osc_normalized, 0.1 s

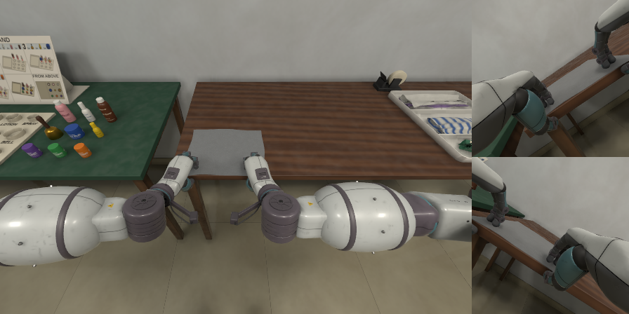R 607 -48 804, 51 7 -86, 85 9 52, 25, tips 22 40 151, 30 83 154, 6 86 154. L 608 156 804, 51 -5 -86, -85 10 -52, 34, tips 22 -33 153, 30 -86 155, 6 -89 154. Base. Head 0 49. Camera 232 0 1321, 66 0 -75, 0 -100 0

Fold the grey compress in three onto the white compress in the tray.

[-0.007, 0.001, -0.001, 0.007, -0.048, 0.000, 0.89, -0.001, -0.011, 0.005, 0.000, 0.000, 0.000, 0.000, 0.000, 0.000, -0.007, -0.002, -0.002, -0.006, -0.051, -0.004, 0.51, 0.000, 0.017, 0.007, 0.000, 0.000, 0.000, 0.000, 0.009, 0.001, 0.000, 0.000, 0.000, 0.000, 0.000]
